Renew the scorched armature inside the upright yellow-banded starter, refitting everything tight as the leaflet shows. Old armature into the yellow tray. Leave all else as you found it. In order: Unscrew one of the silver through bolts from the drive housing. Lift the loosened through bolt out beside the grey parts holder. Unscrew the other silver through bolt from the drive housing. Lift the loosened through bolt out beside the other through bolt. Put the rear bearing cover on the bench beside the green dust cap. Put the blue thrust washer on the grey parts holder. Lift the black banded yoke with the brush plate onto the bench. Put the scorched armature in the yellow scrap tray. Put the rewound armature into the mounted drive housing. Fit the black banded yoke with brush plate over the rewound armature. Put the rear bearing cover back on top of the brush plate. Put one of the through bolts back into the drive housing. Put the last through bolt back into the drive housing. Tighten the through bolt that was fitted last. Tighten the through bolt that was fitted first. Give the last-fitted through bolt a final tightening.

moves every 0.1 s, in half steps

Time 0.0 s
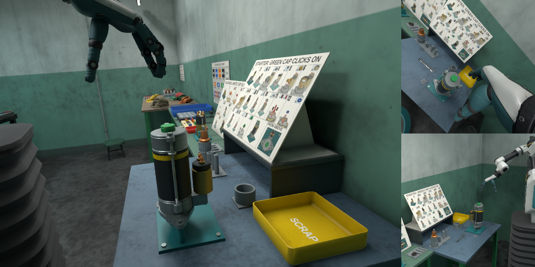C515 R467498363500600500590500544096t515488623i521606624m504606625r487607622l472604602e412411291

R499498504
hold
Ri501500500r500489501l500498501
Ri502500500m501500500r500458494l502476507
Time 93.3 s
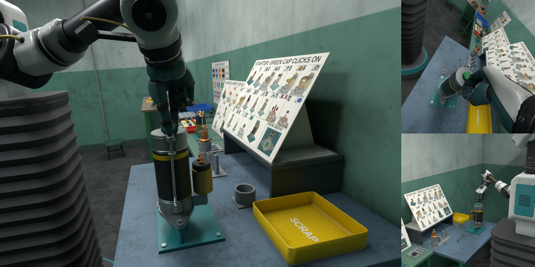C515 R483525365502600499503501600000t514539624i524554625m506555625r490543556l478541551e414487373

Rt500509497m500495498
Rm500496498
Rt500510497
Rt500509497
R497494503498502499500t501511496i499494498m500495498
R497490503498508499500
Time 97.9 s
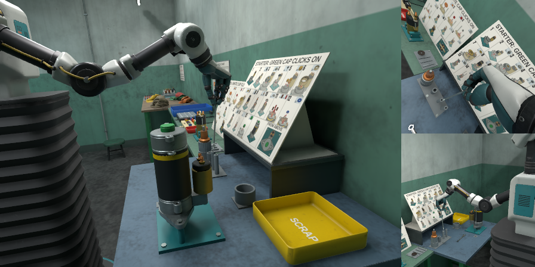C515 R511525455500600500575500566000t515539624i525553626m506554625r490543556l478541551e419500434

hold
hold
hold
hold
R496494499
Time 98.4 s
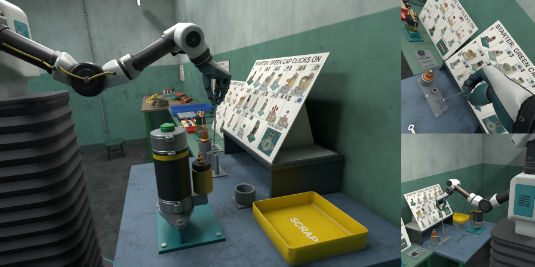C515 R511525455500600500575500566000t515539624i525553626m506554625r490543556l478541551e419500434

hold
hold
hold
R487502502502500494500
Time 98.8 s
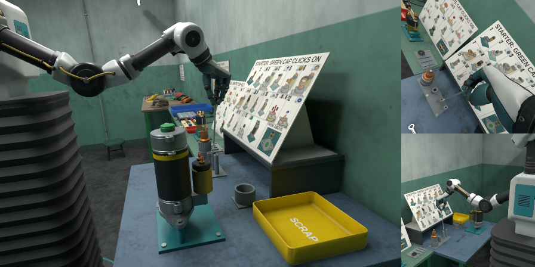C515 R511525455500600500575500566000t515539624i525553626m506554625r490543556l478541551e419500434

R479506503502500489500
R472510502503500487500
R476506503502500489500
R485504503501500493500
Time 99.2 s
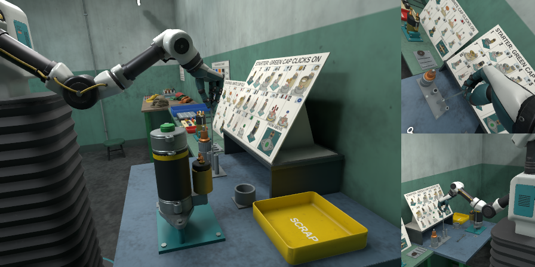C515 R507527455509600502575492566000t515539624i525553626m506554625r490543556l478541551e413508434

Rt502507498l500500501
hold
hold
hold
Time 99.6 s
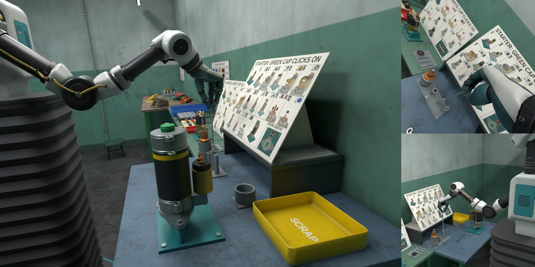C515 R507528455509600502575492566000t515539624i525553626m506553625r490543556l478541551e412509434

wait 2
R496496502
R494496500
R494498500
hold
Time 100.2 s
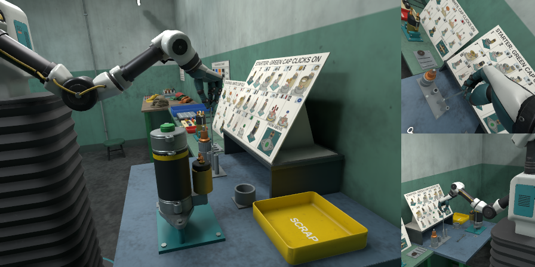C515 R506528455509600502575492566000t515539624i525553626m506553625r490543556l478541551e411509434

R499500502
R499500502
hold
R496500502
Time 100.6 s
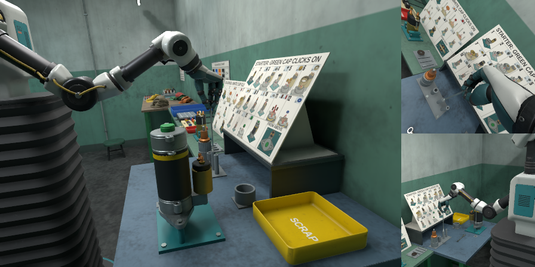C515 R506528455509600502575492566000t515539624i525553626m506553625r490543556l478541551e411509433

hold
R497500503
R499500502
R499500502
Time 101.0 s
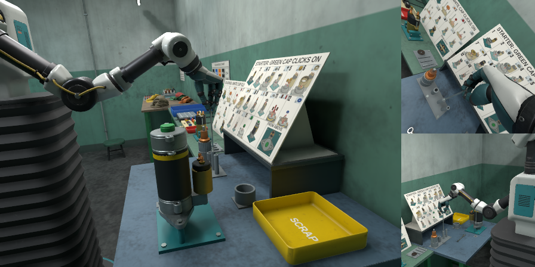C515 R506529455509600502575492566000t515539624i525553626m506553625r490543556l478541551e411510433

hold
hold
hold
R496516502
R496538502
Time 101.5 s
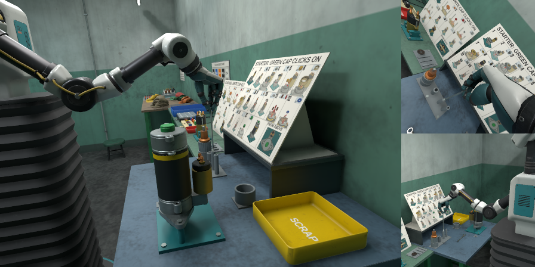C515 R506531455509600502575492566000t515539624i525553626m506553625r490543556l478541551e411510433

R497552503
R499552502
R497548500
R497540500
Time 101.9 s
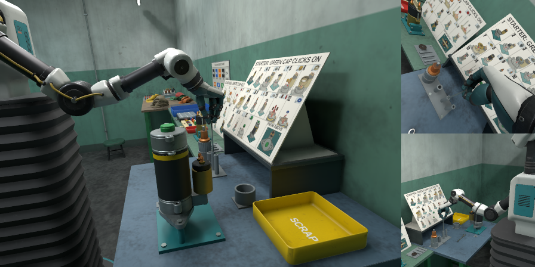C515 R506541455509600502575492566000t515539624i525553626m506553625r490543556l478541551e408513433

R497522500
hold
hold
R497496503
hold
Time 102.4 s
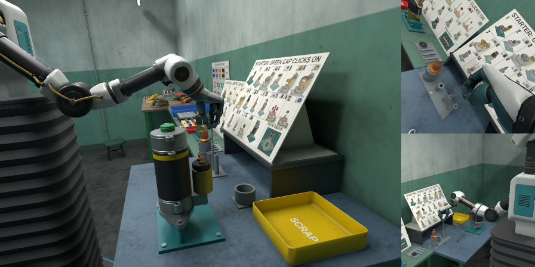C515 R506545455509600502575492566000t515539624i525553626m506553625r490543556l478541551e408514432

hold
hold
Rt500504499i499497499m500499499
Rt500501500i500499500m500499500
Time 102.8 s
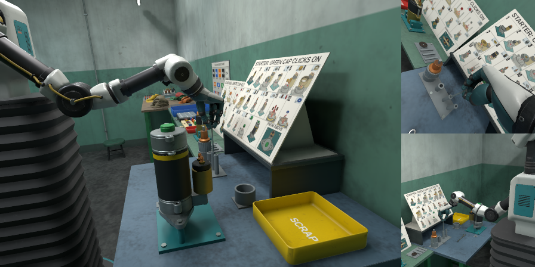C515 R506545455509600502575492566000t515538625i525554626m506553625r490543556l478541551e408514432

Rt500498500i500502500m500502500
Rt500496500i500504500m500504500
Rt500491500i501511500m500510500r500499502l500500501
Ri500510500m500510500r500497503l501499504
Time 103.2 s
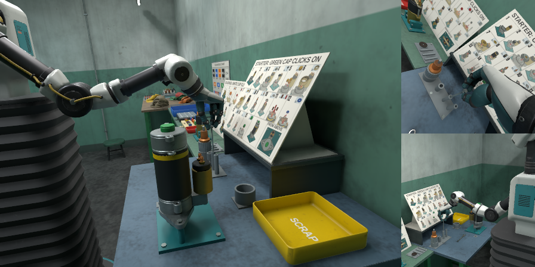C515 R506545455509600502575492566014t515532625i525561626m506561625r490542557l478541552e408514432

Rt500496500i499505500m500506500r500498506l500499504
Rm500501500r500499504l501498505
Rt500501500l500500503
R497494500r500500502l500500502
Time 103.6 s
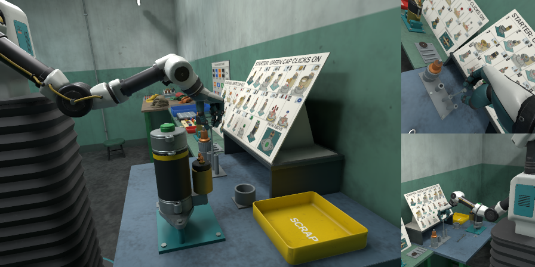C515 R506545455509600502575492566019t515530625i524564626m506564625r490540562l478540557e408514432

R497482500r500500502l500500502
R497462500r500500502
R491444487500508500500r500500502
R482436463500520503500r500500502l501499501
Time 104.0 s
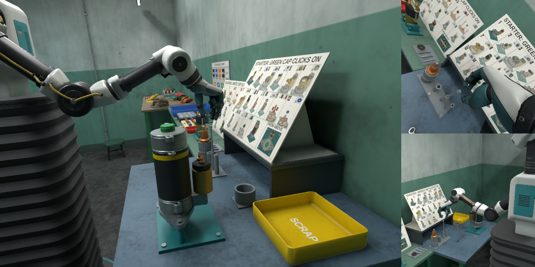C515 R505537453509600502578492563018t515530625i524564626m506564625r490540565l478540559e408513432

R475440444500530506500
R471446435502534507500
R469454431501536508500
R469456429499536507500
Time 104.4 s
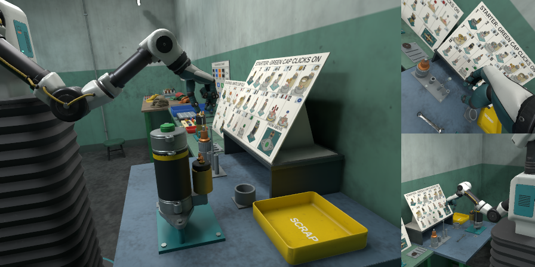C515 R500528440505600501589495544018t515530625i524564626m506564625r490540566l479539560e406516427

R468458427499536507500
R466464429499536504500
R466468426500538503500
R464476422500538500500
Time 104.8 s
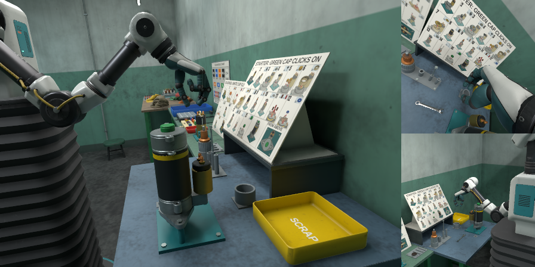C515 R493520422503600500599497515018t515530625i524564626m506564625r490540566l479539560e404518419

R463486420498536499500
R463492418498536499500
R463496418498536496500
R463498418500536494500
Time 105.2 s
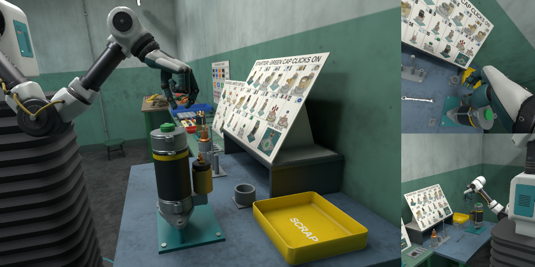C515 R485519404505600499599495488018t515530625i524564626m506564625r490540566l479539560e399522406

R461500419500536494500
R463502423498536496500
R470510437498532496500
R482518463500526497500
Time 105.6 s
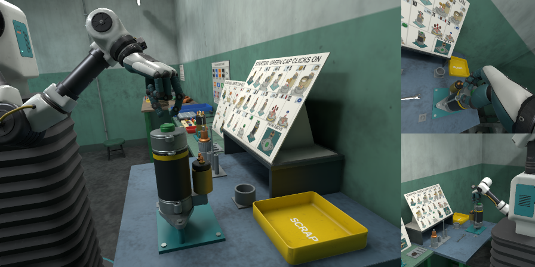C515 R479521389508600497593491465018t515530625i524564626m506564625r490540566l479539560e390523391

R491526487498520499500
R496526502500514500500
R498520506500510500500
R499508502
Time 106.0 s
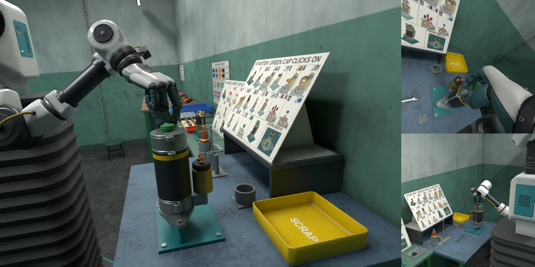C515 R478526388508600497589491456018t515530625i524564626m506564625r490540566l479539560e387525393

hold
hold
hold
Rt500506500i499493500m500496501
hold
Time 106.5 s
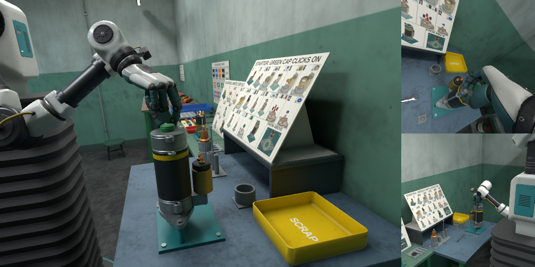C515 R478526388508600496589491456018t515530625i524564626m506563625r490540566l479539560e387525393

Rt500506499i500493499m500495500
Rt500506499i500493499m500494499
Rt500501500i500494500m500494500
Rt500503499i499499499m500498499
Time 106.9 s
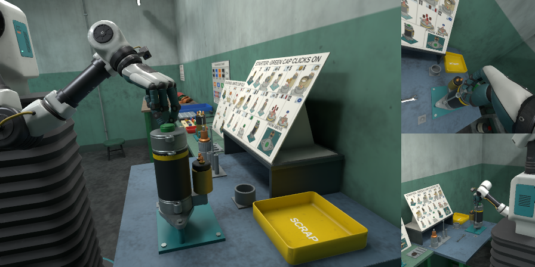C515 R478526388509600496589491456006t515535625i524555626m507558626r490540566l479539560e387525393

Rt501508497i499498498m499497498r500500499l500501498
Rt502513496i499497498m499496497r500500497l501500497
R497498503499486502500i499495498l501500497
R499498502497460500500i499494498m500497499r500500497l501500497
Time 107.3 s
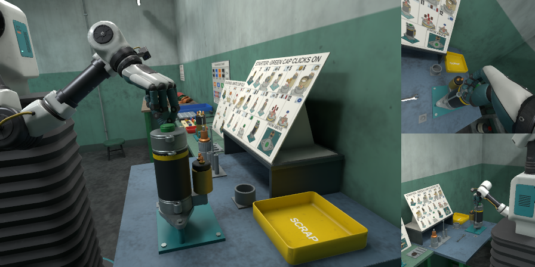C515 R478526388508600497590491457002t515538624i524556625m506555624r490540564l479539558e386525392

R501496498496434502500t501509497r500500497
R501496498493412502500l500500498
R500496500492400503500t500510497r500500497l500500498
R500496500492398503500l500500498
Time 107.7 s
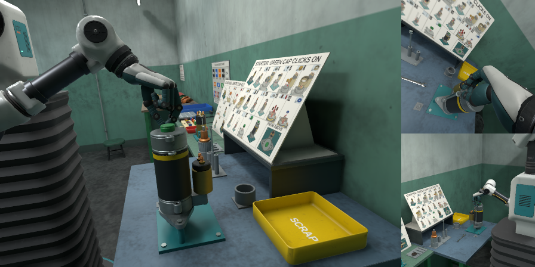C515 R478526388508600496598493516000t516539624i524555625m506554623r491540560l479539554e381514368

R502496501493400505500r499501497l500501498
R502496501495402503500
R502496501495404503500
R502496501493404502500t499509497i498493498m500498499r500501499l500501499
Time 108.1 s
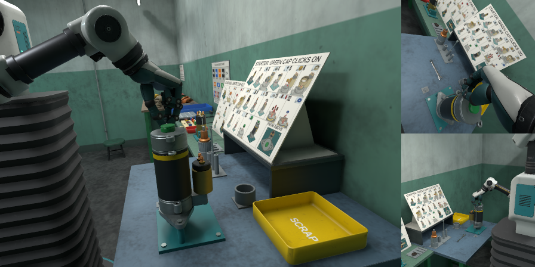C515 R478526387507600496565498576000t517540624i524556625m506554624r490541557l479540553e386503359

R502498504493398502500
R502498504493402502500
R500498506495416503500t497509496r500501499l500501499
R499498504496438502500
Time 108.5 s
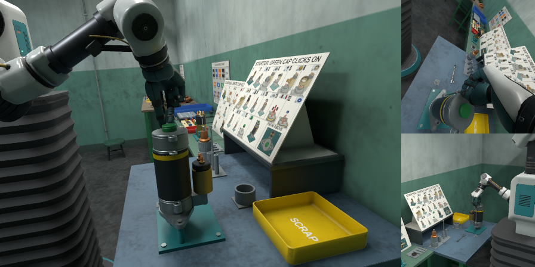C515 R479526388508600496503503600000t523541624i524556626m505553623r490542557l478541552e403501372

R497496503499468502500t493509497r500501499
hold
Rt491508497
hold
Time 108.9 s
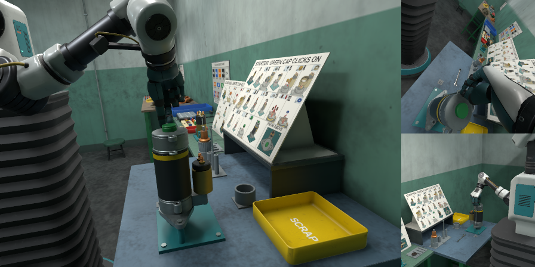C515 R478526388508600497489504599000t523542623i524554625m505553623r490542556l478542551e406500375

hold
hold
R499494502498500499500t494504499i499497499m500499500
R499490502498506499500t499501500i500499500m500499500
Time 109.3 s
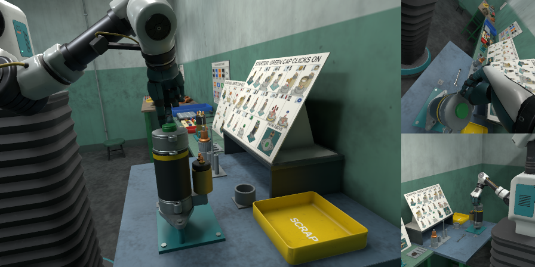C515 R478526388508600497489504599000t523541623i524554625m505553623r490543556l478542551e406501375

R499490502501528498500t500498500i500502500m500502500
R499492502504554498500t501496500i500504500m500504500
R496496502505578497500t498493500i500508500m500506501r500499502l500499501
R496496502507594495500t495493500i500507499m500505501r500499504l501498503
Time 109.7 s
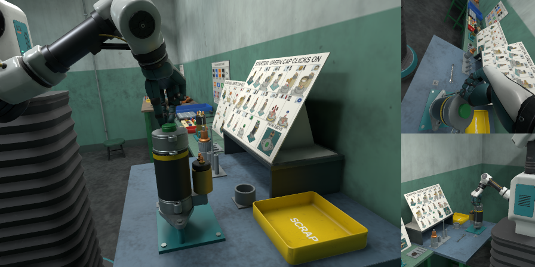C515 R479525388507600496525502597006t523537624i524560626m505557624r490542556l478542551e397502367

R496496502510598495500t494495500m501504501r500497504l501498506
R496496505510596495500t495497501i500501500m501503501r500499506l500500504
R498498506510596495500t497498501i500499501l500500502
R498498506507594495500r500501503l500500502
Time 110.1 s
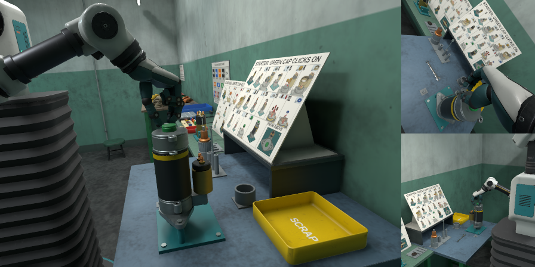C515 R478525388508600497582496558016t517532624i524563626m506561625r490540563l478540556e382504358

R499498504507596495500t499500500r500500502
R502498504508600497500t499500500r500500502l500500502
R500498503508600497500
R500498503507600498500r500500501
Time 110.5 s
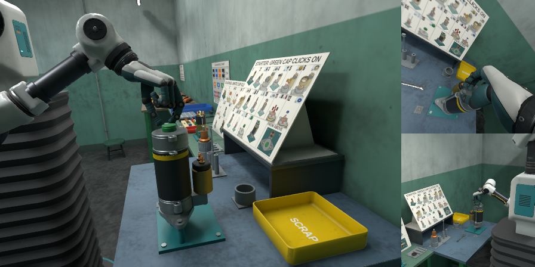C515 R478525388509600498599491490016t515531625i524562626m506562625r490540565l478540558e382520376

R500500503506602500500l501499501
R499500504506602500500
R498500506506600500500
R499498504507602498500
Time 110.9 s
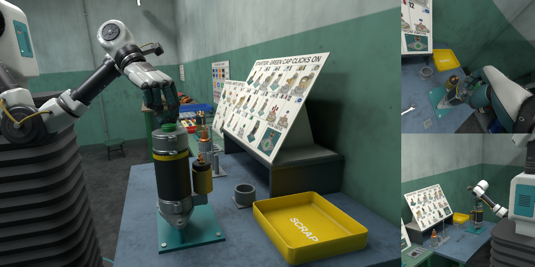C515 R478525388509600497573492432016t515531625i524562626m506562625r490540566l479539559e392525404

R499498504506594500500
R499498504506582500500
R497502503504560501500
R497504503503538500500
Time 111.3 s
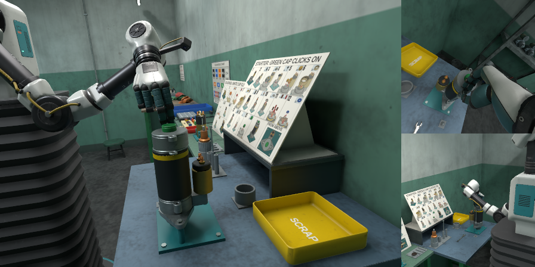C515 R479526388509600497515496401016t515531625i524562626m506562625r490540566l479539559e402520415

R496502502502520501500
Rm500501501
hold
R497500503
Rt500504500i499495500m500497501
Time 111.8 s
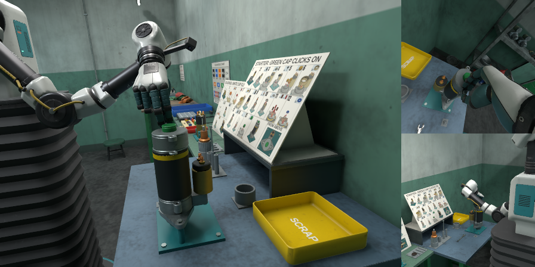C515 R479526388508600497506496400016t515531625i524562626m506561625r490540566l479539559e404519416

Rt500506500i500493500m500496501
Rt500506500i500493499m500495500
Rt500501500i500492499m500494499
Ri499493499m500494499
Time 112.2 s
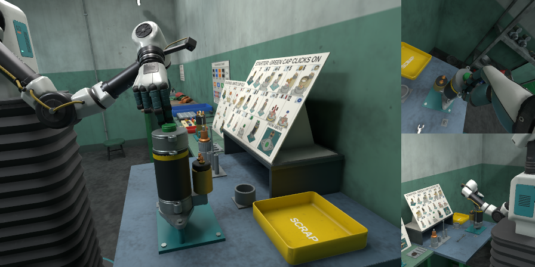C515 R479526388508600496505496400006t515535625i524555626m506556626r490540566l479539559e404519416

Rt500502499i499496500m500497500
Rt500508498i499499499m500499499
Rt500512496i499498498m500497498r500500497l500500498
R499500504500498500500t501514495i499496497m499496497
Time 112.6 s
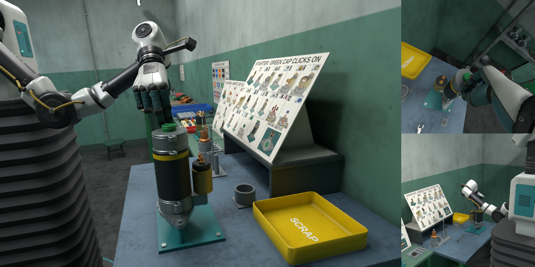C515 R478526388508600497505496400003t516536625i524554625m506555626r490540565l479539559e404519416

R499500502497478500500t500513496m499495497r500500497l501500497
R499500502496450502500r500500497
R497500500495424503500t500511497i499496499l501501498
R497498500493404502500r500500497l500500498
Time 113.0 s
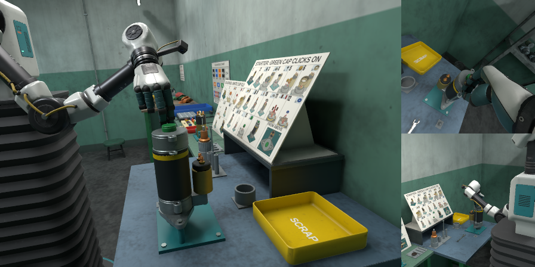C515 R478526388508600496536494407001t516537624i524553625m505553624r491540561l479539556e398523413

R498498499492394503500
R498498499492394503500r499500497l500500498
R498498499492394503500
R498498499490396502500
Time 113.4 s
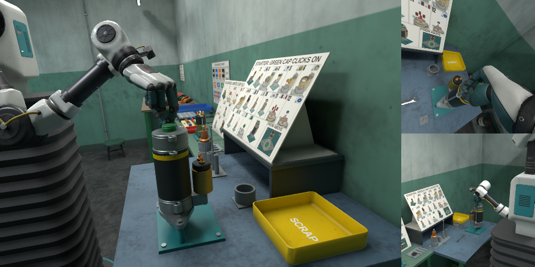C515 R478526388508600497590492457001t516537624i524553625m505553624r490540558l479540553e387525392

R497498500490396502500m500498499r500501498l500501498
R497498500492396503500
R500500500493400505500t499511496i498494497m501500500r500501499
R500500500495402503500
